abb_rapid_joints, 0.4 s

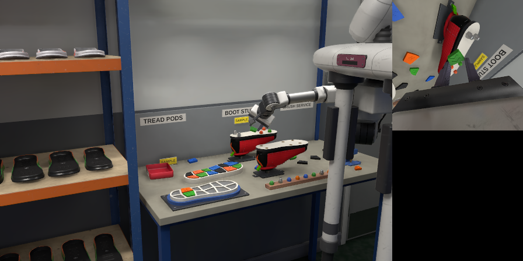R joints 32 102 -88 122 -127 84 -45, 757 217 197, 74 5 -67, 41 75 52, 34. Torso joints 631. Base. Camera -907 768 597, 96 -15 -23, -16 -99 -2
MoveAbsJ [31.7,102.4,-88.0,122.2,-127.0,83.8,-44.5], vmax, fine, tool0;
g_MoveTo 33.6;
Set_torso [630.5];
Set_base [0.0,0.0,0.0];

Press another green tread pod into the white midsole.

MoveAbsJ [21.4,96.1,-85.8,126.3,-127.1,90.7,-18.8], vmax, fine, tool0;
g_MoveTo 23.5;
